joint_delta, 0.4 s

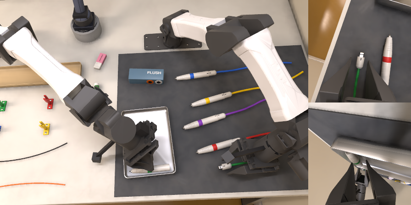R joints 49 63 45 25 76 -48, 494 209 24, 29 70 -65, -90 -4 -44, 30. L joints -28 54 58 73 66 69, 505 421 15, 13 -39 -91, -99 -15 -7, 38. Camera 672 244 758, -44 -2 -90, 3 100 -4

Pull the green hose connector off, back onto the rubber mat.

R500488508519500500500 L498496475547501499500
